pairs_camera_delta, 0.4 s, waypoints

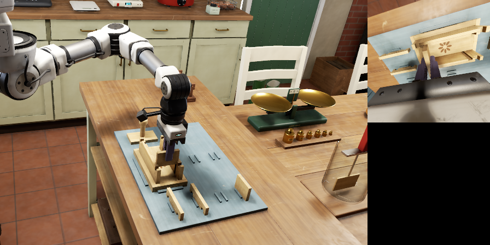R -47 96 1103, -12 86 51, -37 -51 78, 9. Base. Camera 748, 12 -86 -50

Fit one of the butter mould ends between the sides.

position x=-4 y=+29 z=+17 rotation rx=+0.1 ry=+0.0 rz=+0.1 grip=-9 | base forward=+0 left=+0 turn_left=+0.0
